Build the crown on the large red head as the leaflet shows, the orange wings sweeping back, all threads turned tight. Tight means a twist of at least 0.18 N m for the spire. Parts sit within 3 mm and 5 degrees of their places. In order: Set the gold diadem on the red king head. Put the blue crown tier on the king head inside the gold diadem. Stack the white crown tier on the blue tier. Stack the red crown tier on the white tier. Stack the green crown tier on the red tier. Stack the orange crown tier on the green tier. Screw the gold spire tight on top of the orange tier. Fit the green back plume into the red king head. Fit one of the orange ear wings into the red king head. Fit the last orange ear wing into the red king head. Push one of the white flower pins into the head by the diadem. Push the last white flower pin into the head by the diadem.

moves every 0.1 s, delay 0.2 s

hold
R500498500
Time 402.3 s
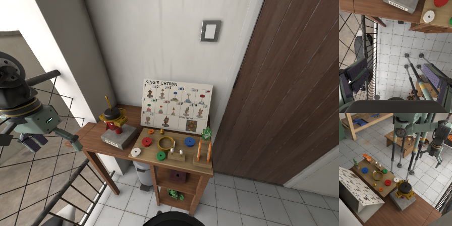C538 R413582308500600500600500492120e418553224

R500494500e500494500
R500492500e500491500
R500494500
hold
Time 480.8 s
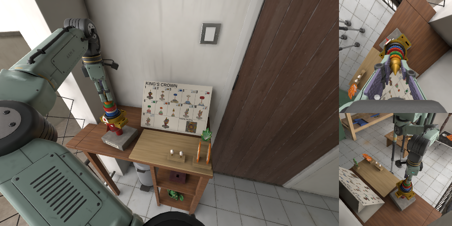C538 R427570370500600500477500597025e431542286

R501500500499557499500e499506504
R501500500499557500500
R501500500499557500500
R501500500499558500500e500505503
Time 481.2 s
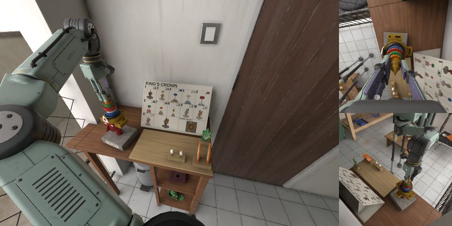C538 R427570370500600500554500584025e430544287

R501500500500556500500
R501500500500556501500
R501500500500556501500e499504502
R501500500500556500500
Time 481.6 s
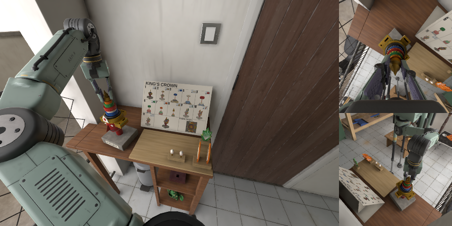C538 R427570370500600500599500516025e429547288

R501500500500556500500e499504501
R501500500500557500500
R501500500500558500500e500501500
R501500500500558500500e500500499
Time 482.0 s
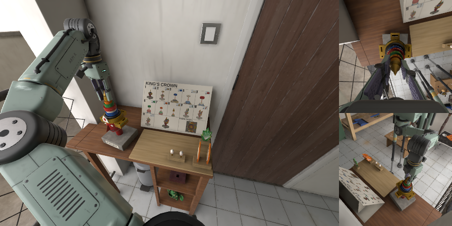C538 R427570370500600500580500440025e429549289

R501500500501557500500e499500498
R501500500501558500500e499500499
R501500500501557500500e499500499
R501500500501557500500e499500499
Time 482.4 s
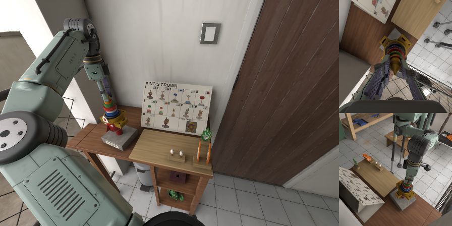C538 R427570370500600500510500401025e429549289

R501500500500557500500e500500499
R501500500500557500500e500500499
R501500500501556500500e499500499
R501500500500554499500e500500499
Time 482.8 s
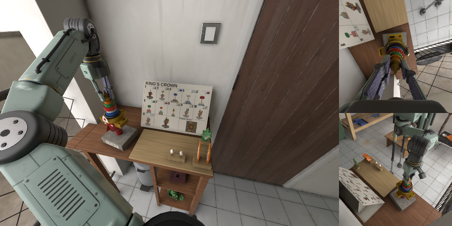C538 R427570370500600500434500424025e429549289

R501500500500544499500
R501500499500531499511
R501500499500516499500
R501500500e500498498
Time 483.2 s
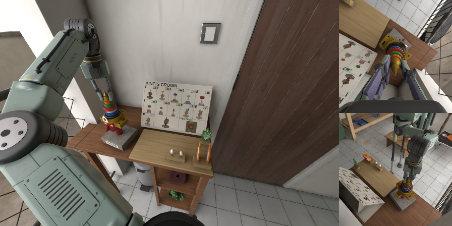C538 R427570370500600500402500478026e429549289

hold
hold
hold
R500500500500489500500
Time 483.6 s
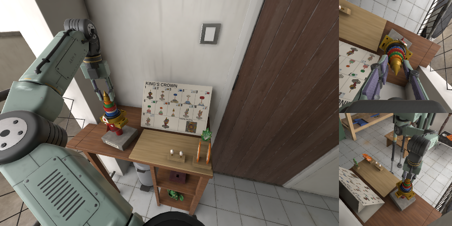C538 R427570370500600500402500482036e429549289

R500500500500475500500
R500500500500460500500e501496497
R500500500500450500500
R500499499500444500500
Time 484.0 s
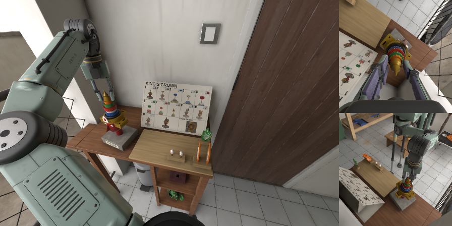C538 R427570370501600500412500452036e429548288

R500500499500443500500e500495496
R500500500500443500500
R500500500500444500500e502492497
R500500500500443500500
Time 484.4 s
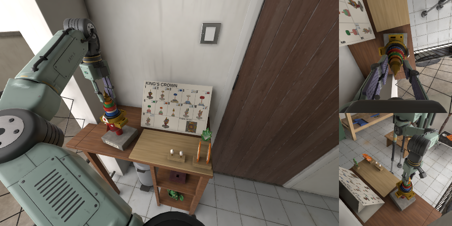C538 R427570370500600500474500403036e429546287

R500500500500442500500e502492497
R500500500500442500500
R500500500500443500500e503492498
R500500500500443500500
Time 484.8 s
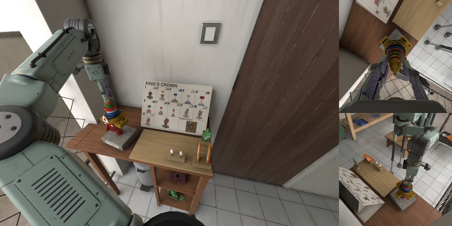C538 R427570370500600500553500415036e430543286

R500500500500443500500e503493498
R500500500500444500500
R500499500500442500500e504490498
R500500501500443500500
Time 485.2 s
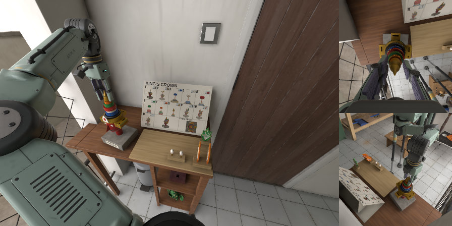C538 R427570370499600500598501481036e431541285

R500500501500443500500e505490498
R500500500500442500500e502497499
R500499500500443500500
R500500500500444500500
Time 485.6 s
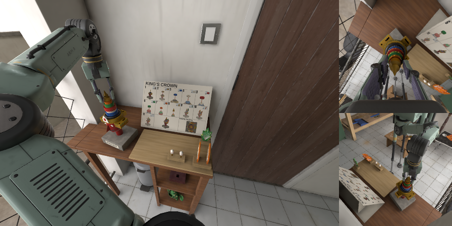C538 R427570370500600499580501560036e433538285

R500500500500443500500
R500500500501442500500e498502499
R500500500501442500500
R500501500500443500500e498503501
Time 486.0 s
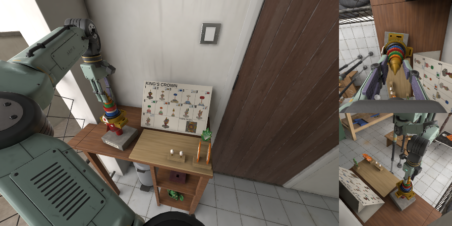C538 R427570370500600500511500599036e433537284

R500500500500442500500
R500500500500443500500
R499500500500445500500e499502501
R500500500500458500500
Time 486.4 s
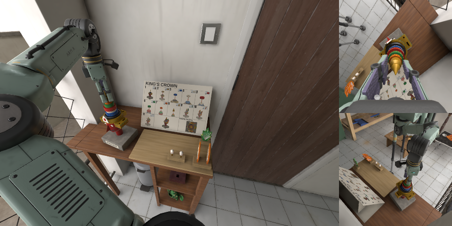C538 R427570370500600500434500576036e433538284

R500500500500473500478
R500500500500487500500
hold
hold
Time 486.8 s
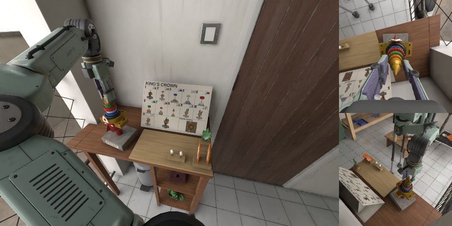C538 R427570370500600500409500540032e433538285

hold
hold
R501500499500502500500
R501500499500511499500
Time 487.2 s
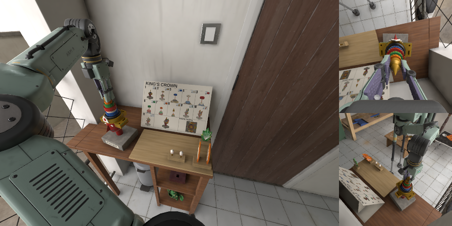C538 R427570370500600500408500540025e433538284

R501500499500523499500
R501500499499538499500
R501500500499549500500e499506504
R501500500499555500500
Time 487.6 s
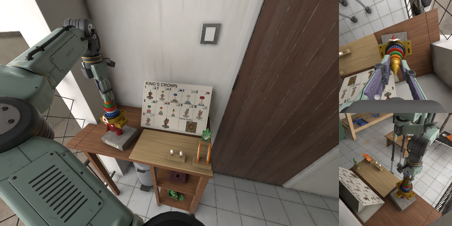C538 R427570370500600500424500565025e432540285

R501500500499555499500
R501500499499555499500e498507503
R501500499499555500500
R501500500499556500500e500504503
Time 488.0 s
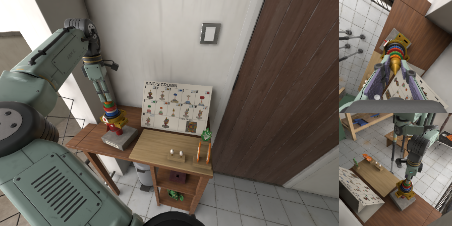C538 R427570370500600500492500600025e431543286

R501500500499556500500
R501500500499554500500
R501500500499554500500e499506503
R501500500499554500500
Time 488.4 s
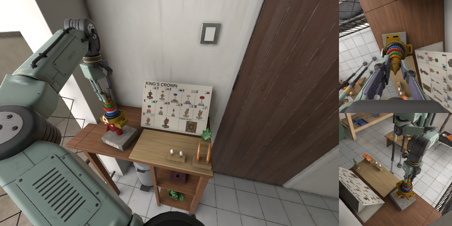C538 R427570370500600500567500574025e430545287

R501500500500556500500e499504502
R501500500500556500500
R501500500500556501500
R501500500500555501500e499504501
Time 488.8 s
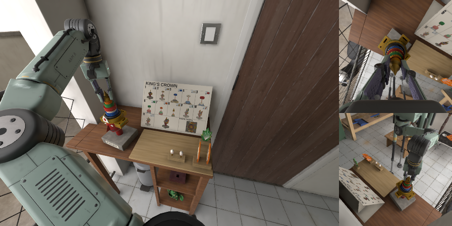C538 R427570370500600500600500506025e429548288

R501500500500555500500
R501500500500556500500e500501500
R501500500500556500500e500500499
R501500500501556500500e499500498
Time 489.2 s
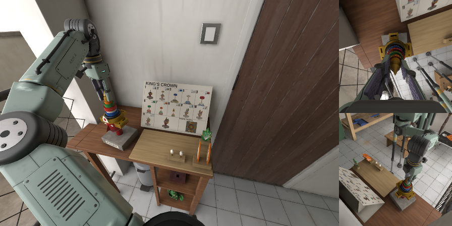C538 R427570370500600500574500433025e429549289

R501500500501556500500e499500499
R501500500500555500500
R501500500500555500500e500500499
R501500500501556500500
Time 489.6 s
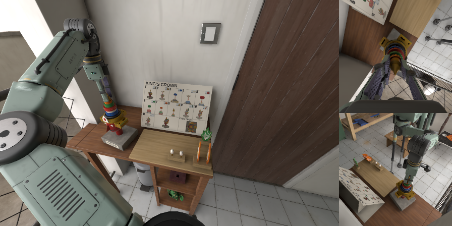C538 R427570370500600500505500400025e429549289

R501500500501556500500e499499498
R501500500501556500500e499499498
R502500499500554499500e500499499
R501500499499544500500
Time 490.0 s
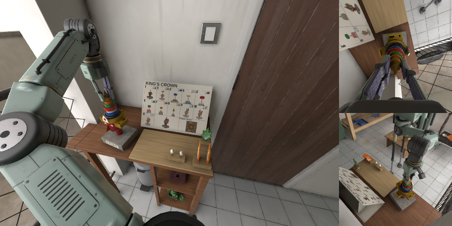C538 R427570370500600501433500426025e429549288

R501500500499530500500e501499501
R501500500500516499500
hold
hold
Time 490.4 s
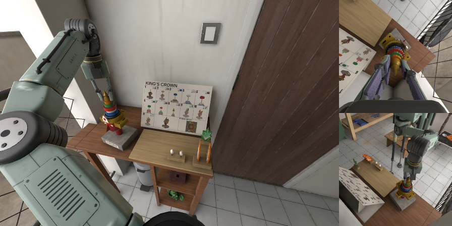C538 R427570370499600500407499464025e429549289

hold
R501500500501500499511
hold
hold
hold
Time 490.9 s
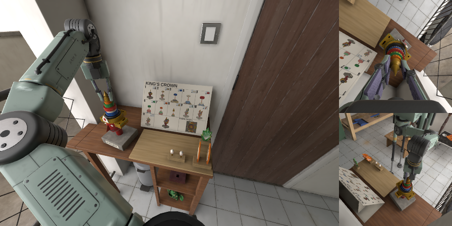C538 R427570370500600500406500465027e429549288

hold
hold
hold
hold
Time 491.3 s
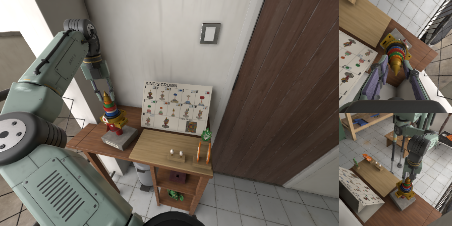C538 R427570370501600501406501465036e429549288

R500493500
R500486499e507486501
R502480498e510479499
R503479496e509479497
R508485490500499500500e501488491
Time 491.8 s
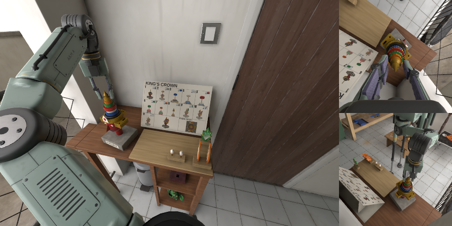C538 R427565369501600500407501464036e431544288

R514494484500498500500e494494485
R525503482500495500500e490498481
R537506482500491500500e491499482
R546509485499489500500e495499488
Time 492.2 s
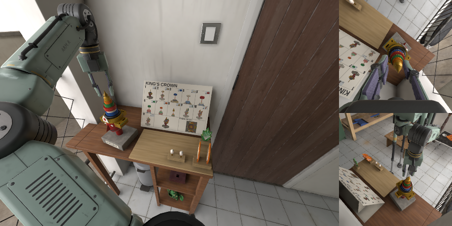C538 R433562364500600501408500461036e430541283

R551511489499487500500e499498494
R554511493499487499500e502496500
R556511496500487499495e505495505
R556511498500487499500e508494509
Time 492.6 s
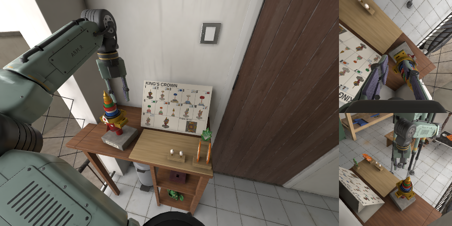C538 R454567359499600500416500446036e429540279

R554511499500488499491e511493512
R554511500500488499500e510500519
R554511500500488499496e510506524
R554511500500488499500e514502524
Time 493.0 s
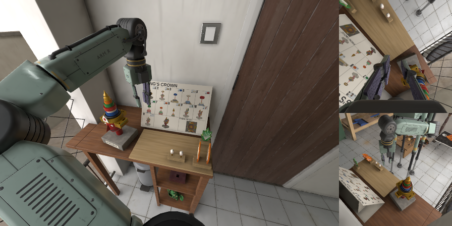C538 R477571358500600500427500432026e433538284

R555511500500488499500e517500525
R554511500500488500500e518507530
R553512501500488500500e519511533
R555514501500488499500e523505530
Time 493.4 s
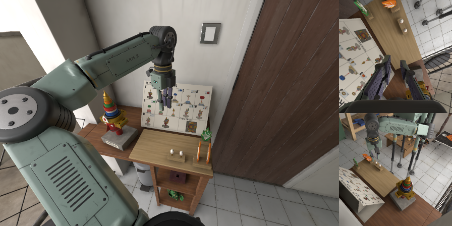C538 R499576358500600500440500420023e439539295

R554513500500488499500e526504529
R553513500500487499500e528509530
R553515501500487500500e530507528
R552518501500487500500
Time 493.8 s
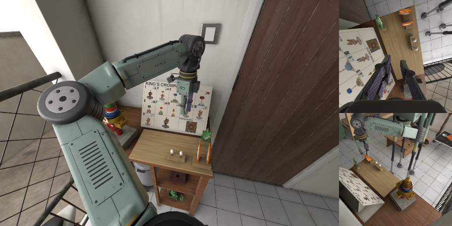C538 R522581358500600500455500411023e450542309

R551520500501487499500e531511526
R545524500501488499500e527516524
R535528501500490499500
R523529500500494500500
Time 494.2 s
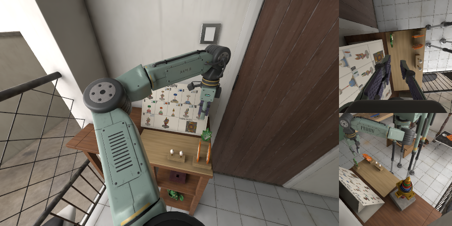C538 R543590358500600500472500404023e463546319

R513528500500497500500
R505522500
R501515500e496505500
R499508500
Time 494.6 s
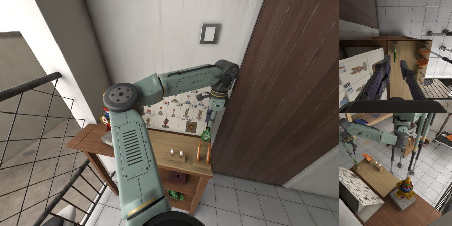C538 R550601358499600500478500402023e468551323

hold
hold
hold
R500505500
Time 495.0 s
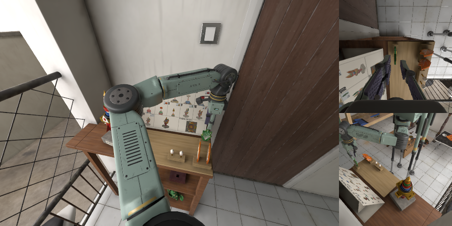C538 R550603358500600500478500402023e467551323

R500511500501500499500
R500517501
R500520501500499500500
R500521500
R500521500500500500500e499507502
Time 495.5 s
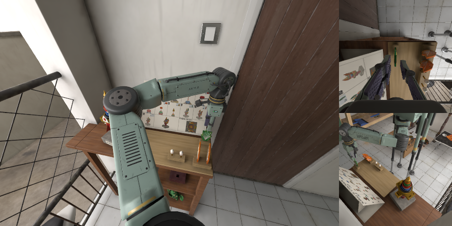C538 R550608359501600501478501402023e466555324

R500515500
R500510500
R500505500
hold
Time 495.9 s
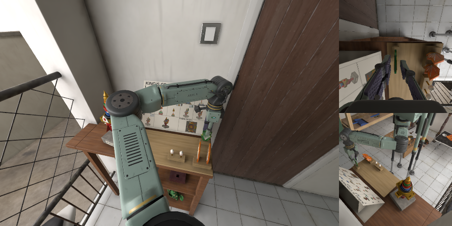C538 R550616359500600500479500402023e465557325

hold
R500500500500500500477
hold
hold
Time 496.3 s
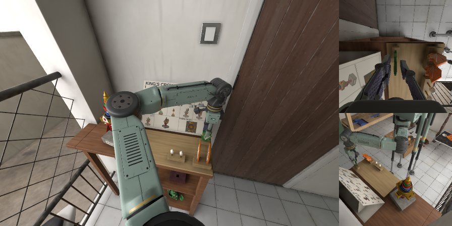C538 R549617359500600500479500402023e465558325

hold
hold
hold
hold
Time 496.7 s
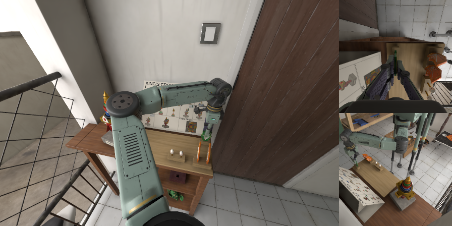C538 R549617359500600500479500402005e465558325

hold
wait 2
R500494500
R500488500
R500482500
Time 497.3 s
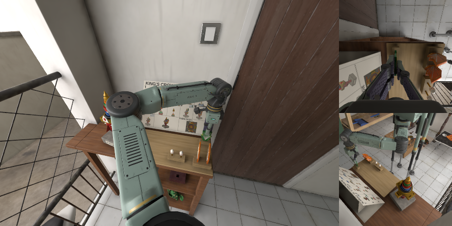C538 R549617359500600500479500402004e465558325

R500478500e502488497
R497472500e501485495
R492465502e498484493
R480465504500501500500e490487490
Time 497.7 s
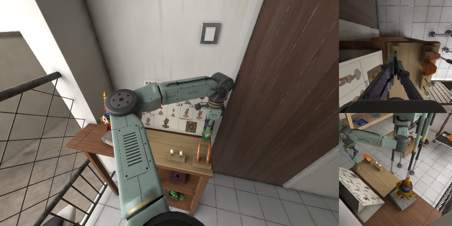C538 R549609359500600500479501402004e466553323

R469466508500502500500e483488486
R457470510e476492483
R452475510499502501500e474495482
R448479511499503501500e474497482
